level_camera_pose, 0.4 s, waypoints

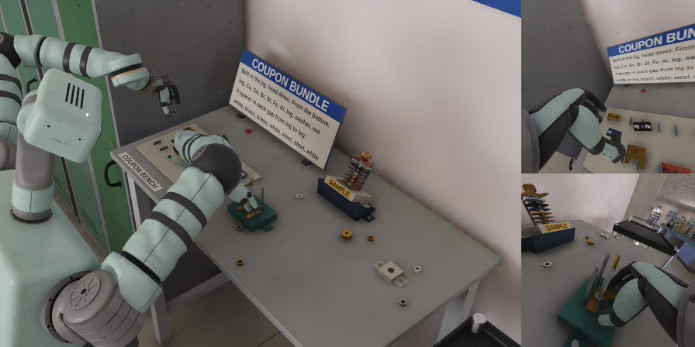R -25 913 1053, 38 90 23, 61 -5 -79, 14, tips 15 20 91, 15 54 92, 6 37 56. L -215 793 1294, 38 93 -5, -13 0 -99, 28, tips 13 -11 91, 13 -67 92, 5 -36 62. Base. Camera 937, 0 61 79, 100 0 0
R494728513538590523561495421014t500500500i500500500m500500500 L446698573538593495487500401028t500500500i500500500m500500500 B500500500

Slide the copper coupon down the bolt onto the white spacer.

R496715504533590528571496430011t500503500i500501500m500500506 L449708567536592484462499408015t501488497i502513496m500500498
